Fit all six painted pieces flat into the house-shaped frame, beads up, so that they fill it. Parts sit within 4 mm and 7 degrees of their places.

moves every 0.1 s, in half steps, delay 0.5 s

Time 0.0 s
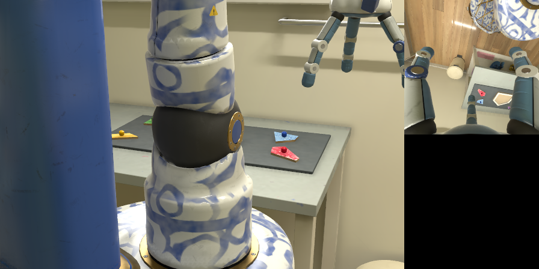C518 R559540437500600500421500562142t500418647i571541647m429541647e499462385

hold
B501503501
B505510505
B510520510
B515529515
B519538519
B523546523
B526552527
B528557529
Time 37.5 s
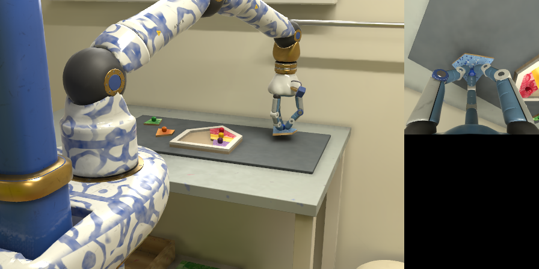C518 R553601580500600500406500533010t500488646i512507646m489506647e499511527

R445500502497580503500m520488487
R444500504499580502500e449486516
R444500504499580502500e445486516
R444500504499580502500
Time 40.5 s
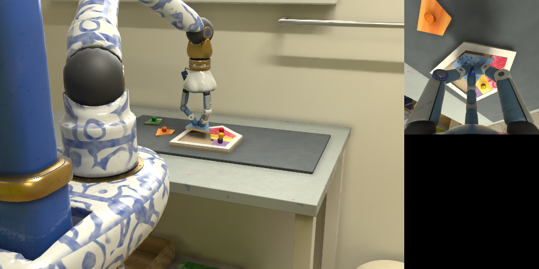C518 R497601582500600500600500498009t500488646i512506646m490506646e446497535

R501512498
R500508500
R503506503
R505504504
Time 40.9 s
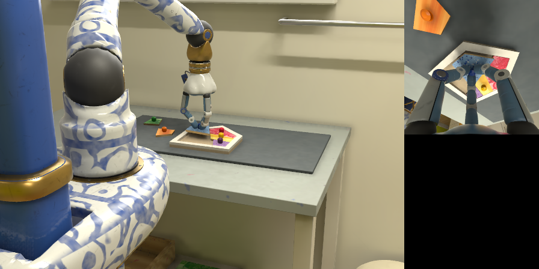C518 R497605582500600497600499498009t500488646i512506646m490506646e446499537

R503504503
hold
hold
R500500500
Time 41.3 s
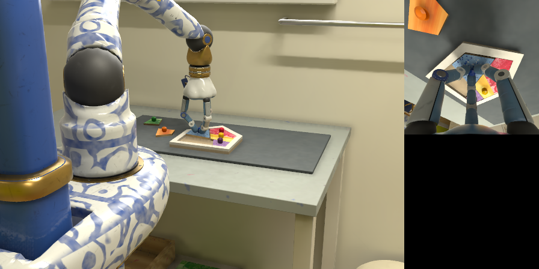C518 R498606582500600497600499498009t500488646i512506646m490506646e447501537

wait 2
Rt500508496i490494494m510494494
Rt500499500i499500500m501500500
Ri501500500m499500500
Rt500498500i501501500m499501500
R500502500t500498500i502501500m498501500
Rt500498500i502501500m498501500
Rt500496500i504502500m496502500
Ri504502500m496502500
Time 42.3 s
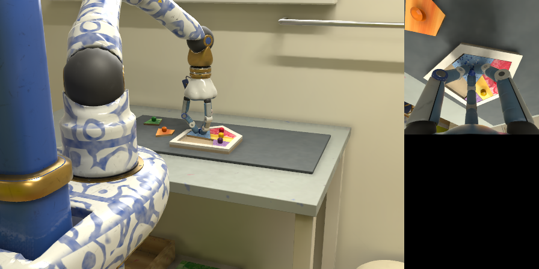C518 R498607582501600497600499498014t500485646i514507646m488507647e447501538

Rt500496500i504502500m496502500
Ri503502500m497502500
R500496500
R500490500
R500482500m500501500
R500474500t500504498i495497498m506497497
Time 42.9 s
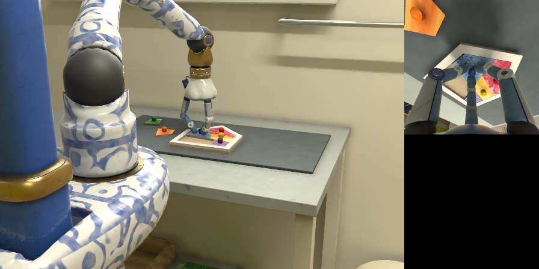C518 R498607582501600497600499498020t500482646i516509646m485508646e447501538

R492470504500502500500t500504499i495498499m505497498e485490493
R478472510t500501500i498499500m501499500
R456478520500502500500t500495502i503502502m495503502
R430484529502504501500t500494502i505503502m493504502
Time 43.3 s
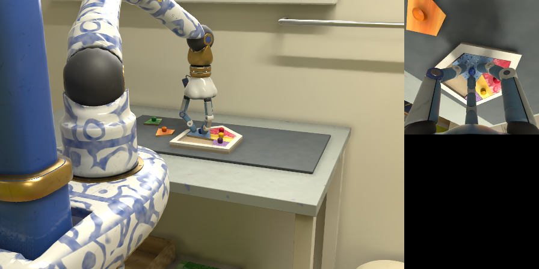C518 R498604582501600497600499498024t500480646i518510646m483510646e447500537

R417492533502506501500t500495501m495503501
R414502534502506501500
R427512532502506501500
R447520523
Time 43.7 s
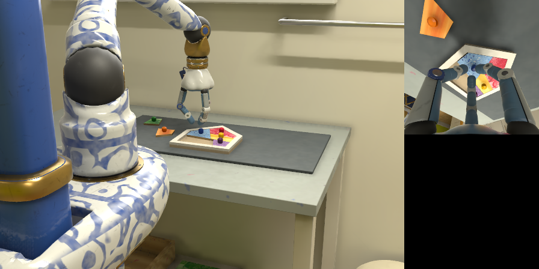C518 R493599585501600498600499497019t500482646i515509645m485508645e443498535

R467522513502502501500
R483516507
R492510504
R497506501
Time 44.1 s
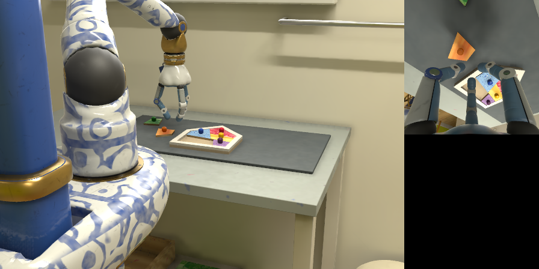C518 R476599592501600499600499492029t500477647i519511647m481511646e434499534

hold
hold
R500500500
hold
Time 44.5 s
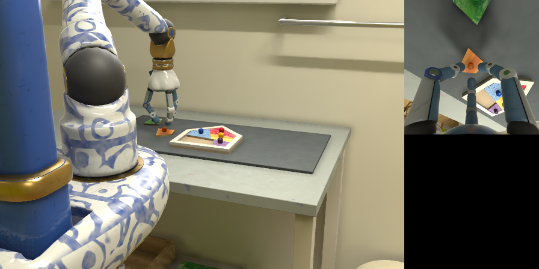C518 R471603594500600500600500491029t500477647i519511647m481511646e432501535

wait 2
R501508498e495508503
R499518497
R499520497
R501518498t500503500i497498500m502499500
R500514500t500505500i495497500m504498500
R500508500t500505500
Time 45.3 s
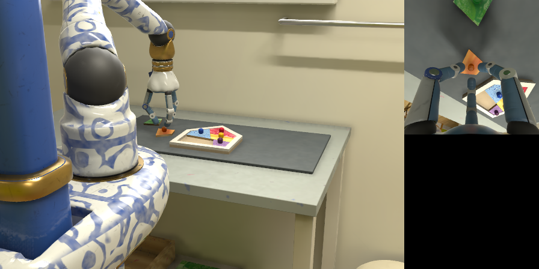C518 R471604594500600500600500492029t500477647i519511647m480511646e431502535

R500504500t500505500i495497500m504498500
Rt500505500i495497500m504498500
Rt500505500i495497500m504497500
Rt500505500i495497500m504497500
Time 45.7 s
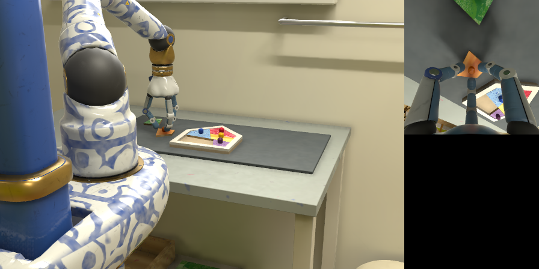C518 R471608594500600500600500492027t500478647i518510647m481511646e431504537

Rt500501500i499500500m504497500
Rt500504498i494497497m505497497
R500500500t500510494i487492491m512493492
R500492500t500516491i480488486m519489487
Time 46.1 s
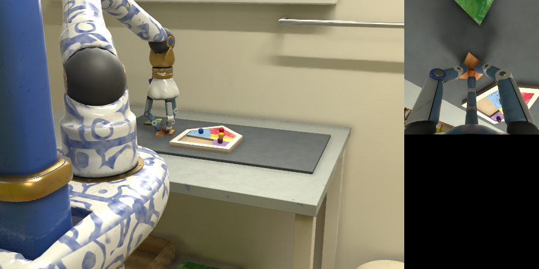C518 R471609594500600500600500492015t500485647i513507647m486508647e431504537

R503480499t500516491i480488486m519489487
R509470490500490500500
R518466483500478500500i481489487
R530464470500462500500
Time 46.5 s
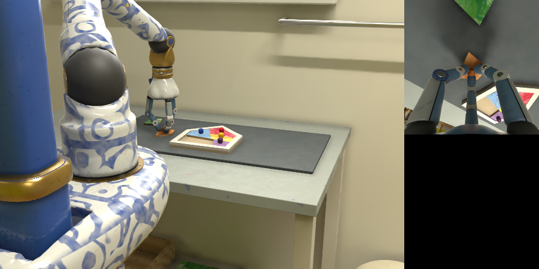C518 R471608594500600500600500492010t500487646i510506646m488507646e431504537

R545468457500448500500
R556476446500434500500
R563484440497424501500e547460477
R564490436497420501500e551466478
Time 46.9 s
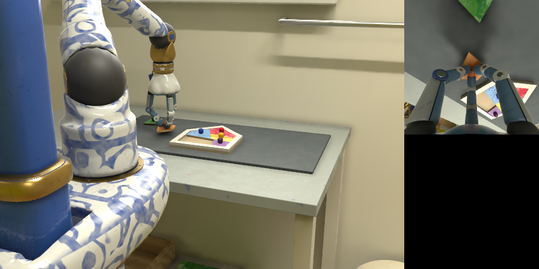C518 R473603592500600500600500499009t500488646i510506646m488507646e432500534

R563496438500422500500
R557498444500430500500
R548500452500442500500
R536504465498458499500
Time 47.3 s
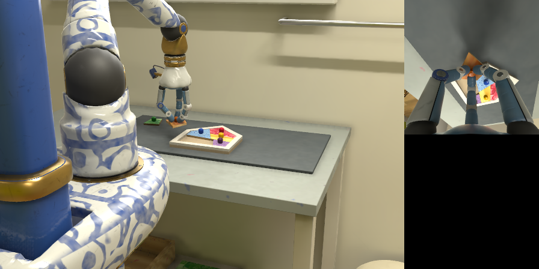C518 R486598579500600500586500551009t500488646i510506646m488507646e441490529

R524508476498470499500
R512512489500482500500
R506514494500492500500
hold
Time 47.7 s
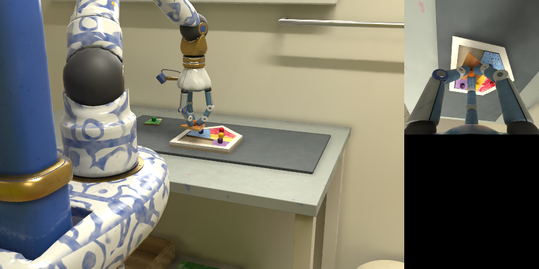C518 R497598568499600500553501585009t500488646i510506646m488507646e452484524

hold
R500500500500500500500
hold
hold
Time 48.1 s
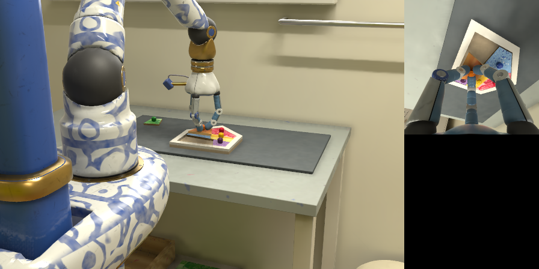C518 R499600565499600499543501590009t500488646i510506646m488507646e456484524

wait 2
R500510500501498498500
R500520500
R500524500501500498500
R500522500
R500516500
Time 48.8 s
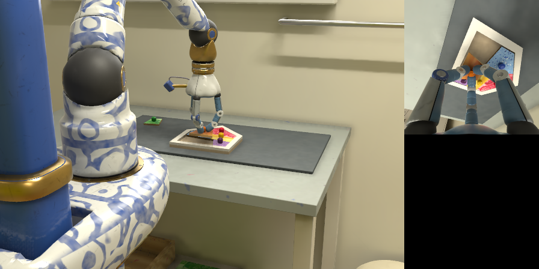C518 R500601565500600499542501591009t500488646i510506646m488507646e456484524

R500510500
R503508499
R505506497
hold
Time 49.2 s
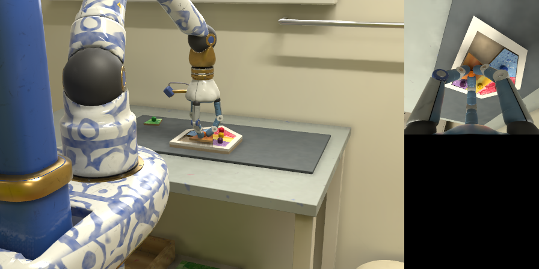C518 R500606565501600499542500591009t500488646i510506646m488507646e456486526

R503502499
hold
hold
R500504500
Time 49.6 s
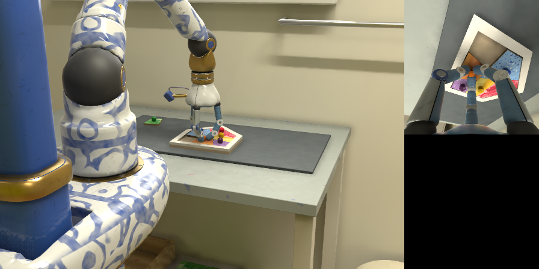C518 R500607565501600499542500591009t500488646i510506646m488507646e457487527

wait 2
Rt500508497i490494495m510494495
Rt500501500i499500500m501500500
Rt500499500i501500500m499500500
Rt500498500i501501500m499501500
Rt500498500i502501500m498501500
Rt500497500i502502500m498501500
Rt500496500i504502500m496502500
Rt500495500i504502500m496502500
hold
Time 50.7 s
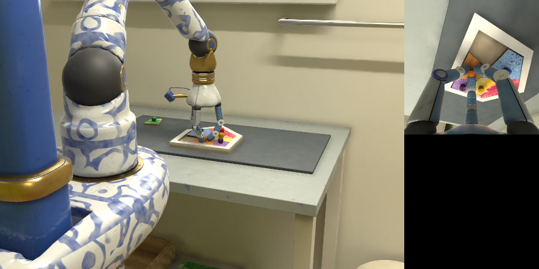C518 R500607565501600500542500591013t500486646i512507646m486508646e457487527

Rt500496501i503502501m497502501
R500498500m497502501
R500492500t500496502i504503502
R500482500t500501500i498499499m502499499
R500474500t500505498i493496497m507496497
R494472506500502500500t500505498i493496497m506496498
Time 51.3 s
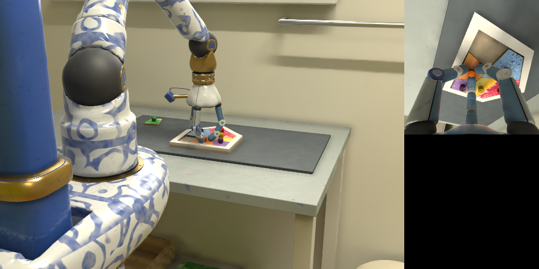C518 R500607565501600500542500591018t500483645i514508645m484509645e457487527

R486472517498506499500t500500499i500500499m501499500
R474476538498512499500t500494501i507504502m495503502
R459484558500518500500t500493502i509505503m493504503e463518518
R445492577500526500500e456530528
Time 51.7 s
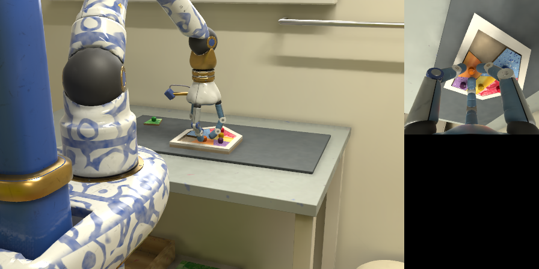C518 R500603565501600500542500591016t500483645i512507645m486508644e457486525

R434496591500530500500m497502501e456538534
R430498598502532501500e459546538
R427500601502532501500
R427502601502532501500
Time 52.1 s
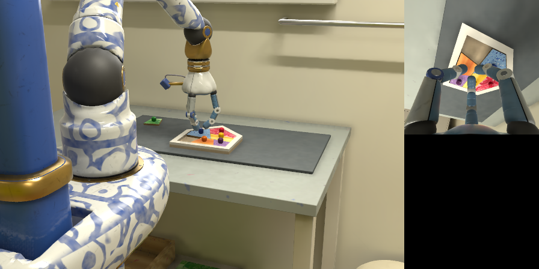C518 R493599575501600499552500586025t500479646i517510646m482510646e451486526

R429502599502532501500
R433504594501532503500
R443510581501528503500
R458516562502520501500
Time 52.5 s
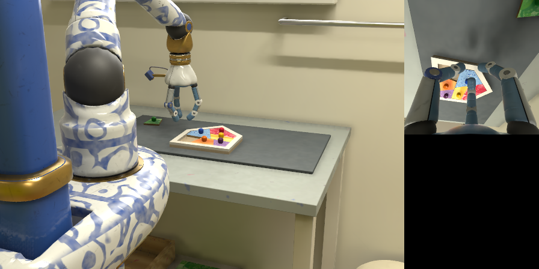C518 R478598596501600499570500571029t500478647i519511647m481511647e442496534

R469520545504514501500
R482518530504510501500
R491516516
R496510507502502501500
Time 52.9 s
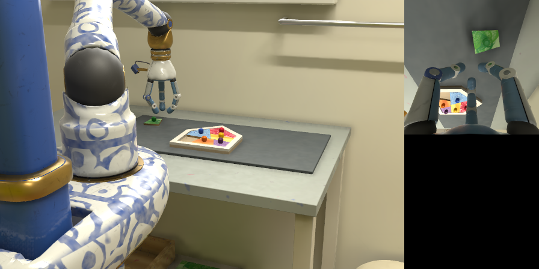C518 R466599613501600498583500556029t500478647i519511647m481511647e439511542

R499506502
hold
hold
hold
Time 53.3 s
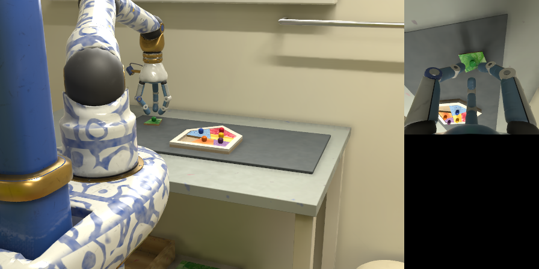C518 R461603621501600499587500549029t500478647i519511647m481511647e439519546

hold
R499508502
R497516503
R497520501
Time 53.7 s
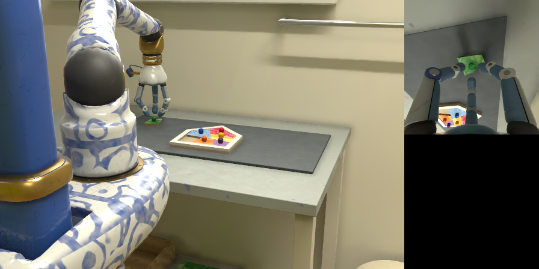C518 R461604621501600500587500549029t500478647i519511647m481511647e439519546

R500518500t500503500i497499500m503498500
R500512500t500505500i495497500m505497500
R500508500499500502500t500505500
Rt500505500i495497500m505497500
Rt500505500i495497500m505497500
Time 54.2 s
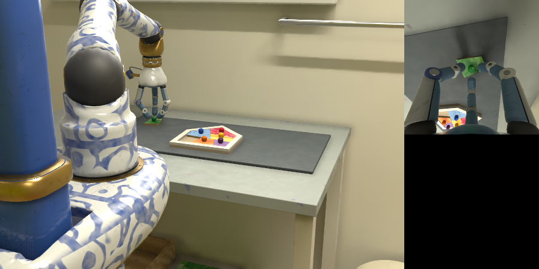C518 R461607621501600500587500549029t500478647i519511647m481511647e439521546

Rt500505500i495497500m505497500
Rt500503500i495497500m505497500
Rt500503499i496498498m504498498
Rt500509495i489494493m511493493
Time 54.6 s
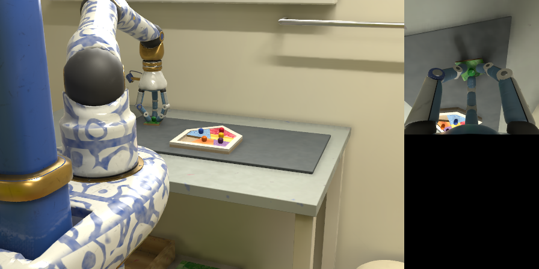C518 R461609621500600500587500549018t500483647i515508647m485508647e440522547

R500500500t500515491i482490487m518490487
R500492500t500517491i480488486m520488486
R501482498500498500500t500516492i481489487
R504470493500490500500t500515492m519489487
R508464488500478500500
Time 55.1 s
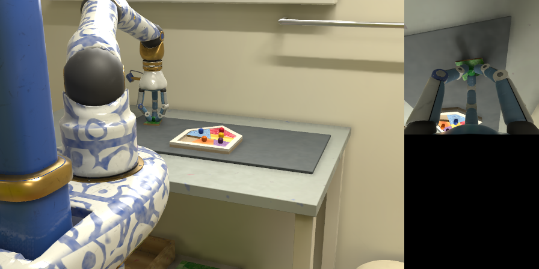C518 R461609621500600500587500549011t500486647i511506647m489506647e440522547

R513464477501460498500e493458483
R519470466501444498500e494450479
R524478455500430500500e501446475
R529486453500420500500
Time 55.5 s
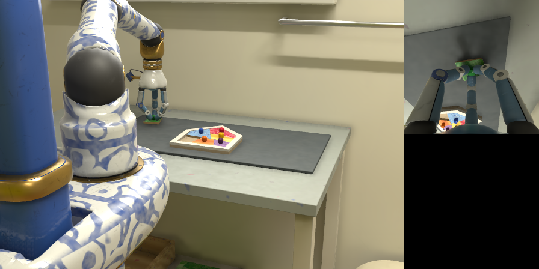C518 R461606621500600500587500550009t500487646i511506646m489506646e440520546

R530490451500416500500
R529494448501416498500
R529498448499416497500
R528500450498416499500
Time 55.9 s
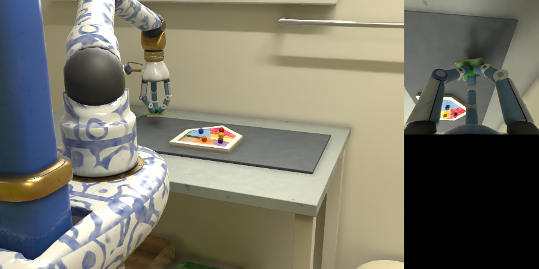C518 R465599614500600500560500580009t500487646i511506646m489506646e439509542

R530500451498416499500
R530498451498416499500
R531498449499416497500e527468473
R531498449501416498500e527468473
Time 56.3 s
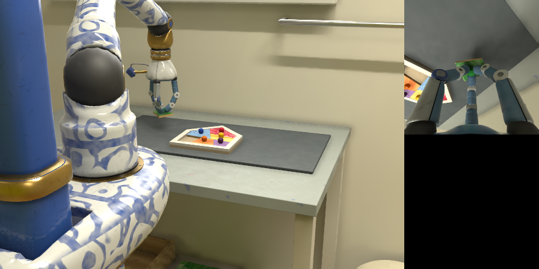C518 R471598603501600501501499600009t500487646i511506646m489506646e444498535

R528498450498416499500
R530498451498416499500
R530500451498416499500
R528498450498418499500
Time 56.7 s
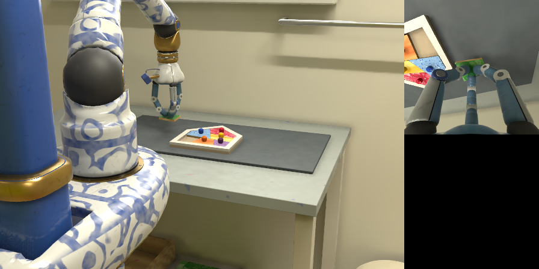C518 R477598593501600500449500586009t500487646i511506646m489506646e451490530

R526498456498426499500
R522500463498438499500
R517504472500454500500
R510510480500470500500
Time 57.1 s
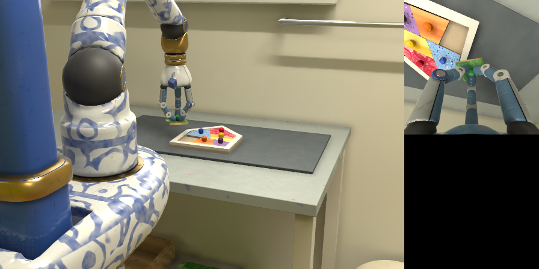C518 R483598583501600500408501540009t500487646i511506646m489506646e459484523

R505512489498484499500
R503512497498492499500
R503508499
R501504498
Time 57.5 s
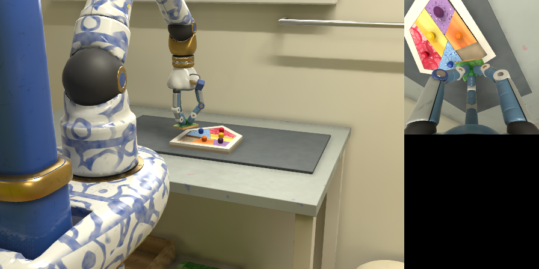C518 R488599573501600500401501487009t500487646i511506646m489506646e465480518

hold
R500500500
hold
hold
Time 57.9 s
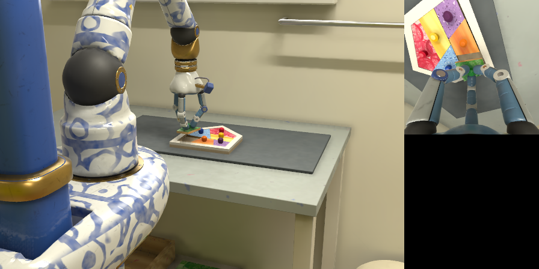C518 R489601572501600499402501478009t500487646i511506646m489506646e466481519

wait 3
R501510498503500499500
R501518498
R502520501
R502518501
R500514500m518488487
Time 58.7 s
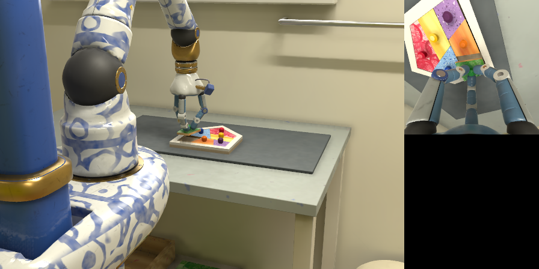C518 R489601571501600499402501479009t500487646i511506646m489506646e466481519

R499510497
R498508499
R498506499
hold
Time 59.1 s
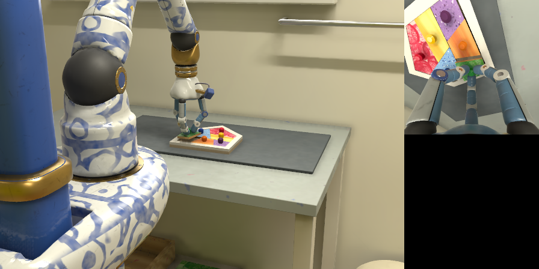C518 R489605571502600500402502479009t500487646i511506646m489506646e467483520

R498502499
hold
hold
hold
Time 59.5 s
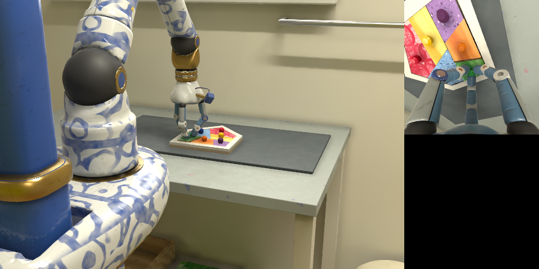C518 R489607571502600500402502479009t500487646i511506646m489506646e467484521

Rt500508496i490494495m510494495
Rt500501500i499500500m501500500
Rt500499500i501500500m499500500
Rt500499500i501501500m499501500
Rt500498499i502501499m498501499
Rt500497500i502502500m498501500
Rt500496500i503502500m497502500
Ri503502500m496502500
Rt500497500i503502500
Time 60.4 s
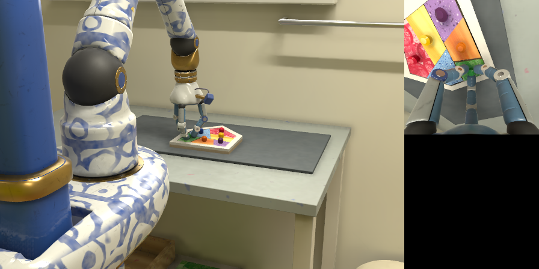C518 R489607571502600500402502479014t500484646i513507646m487507646e467484521

Ri503502500m497502500
R502498501t500498500i501501500m500500501
R500490500i500500501e491496495
R500480500t500501500m501500500e488490490
R501472498t500505498i495497498m505497497
R499460496t500504499i496498498m504498498
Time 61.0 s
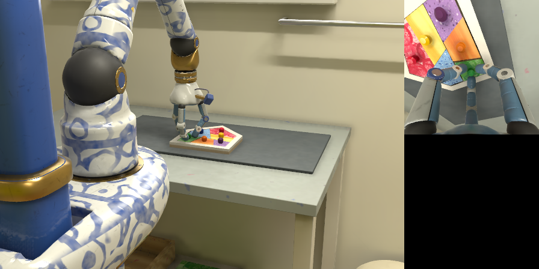C518 R489607571502600500402502479021t500481646i516509646m484509646e467484521

R495446488t500497500i503502499m497502500
R492432479t500493502i507504502m493504502
R489424469t500486501i514508502m486508502
R487424460499500502500t500495500i506503501m494504501
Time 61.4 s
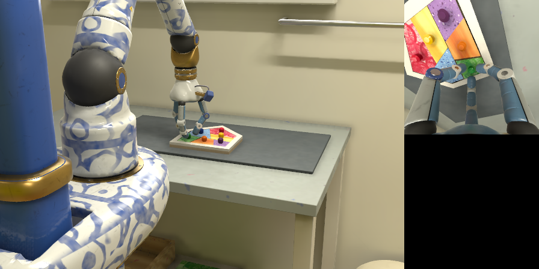C518 R489603571502600501402502479017t500483645i514508645m486508645e466482520

R485428453t500493500i508504500m492505500
R485440453t500498500i503502500m497502500
R486456458497500501500t500492500i507504500m493504500
R489472469t500496500i504503500m496502500
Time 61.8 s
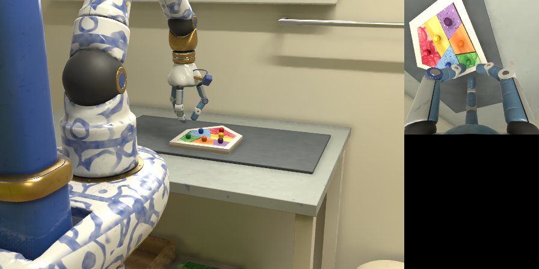C518 R487588566502600501402502479035t500474646i522513646m479512646e463474509

R494484479t500491500i508505500m492504500
R497492489t500488500i511506500m489506500
R499496496499500502500
R499500497
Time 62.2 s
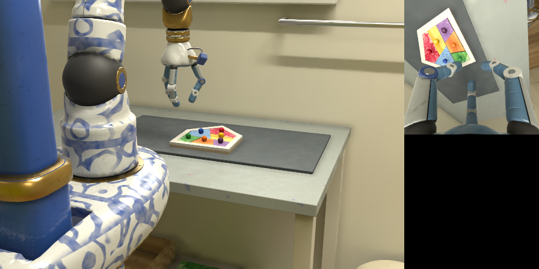C518 R484577558501600501402501479045t500469646i526515646m474515646e459467495

hold
R500500500
hold
hold
